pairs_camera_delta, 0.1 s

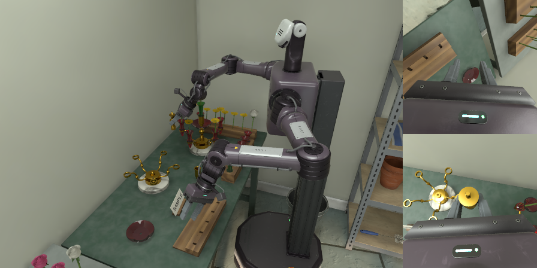R -149 -68 1504, -64 62 45, 11 -51 86, 31. L -46 298 1053, -43 88 20, -73 -21 -64, 42. Base. Camera 984, -3 -86 -51

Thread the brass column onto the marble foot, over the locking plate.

R: position x=+26 y=+40 z=-14 rotation rx=+0.2 ry=+3.5 rz=+2.0 grip=-7 | L: position x=+0 y=+0 z=+0 | base forward=+0 left=+0 turn_left=+0.0
